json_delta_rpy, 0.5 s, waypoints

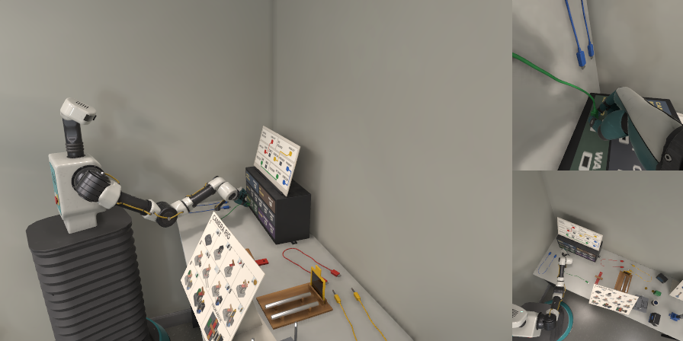R 754 -155 53, 71 -18 -69, 31 95 7, 0, tips 24 44 121, 15 64 127, 6 45 63, -10 43 56, -22 42 50. Base. Camera -176 -1496 824, 56 76 -33, 80 -60 -2

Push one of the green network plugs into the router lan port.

{"arm": {"position": {"x": -21.7, "y": 5.6, "z": -8.5}, "rotation": {"roll": -1.1, "pitch": 1.2, "yaw": -0.8}, "thumb": {"thumb_x": -10.4, "thumb_y": 10.8, "thumb_z": -4.7}, "index": {"index_x": 5.3, "index_y": -29.5, "index_z": -11.7}, "middle": {"middle_x": 0.0, "middle_y": 0.0, "middle_z": 0.1}, "ring": {"ring_x": -0.1, "ring_y": 0.3, "ring_z": -0.1}, "little": {"little_x": 0.6, "little_y": -0.1, "little_z": 0.2}}}
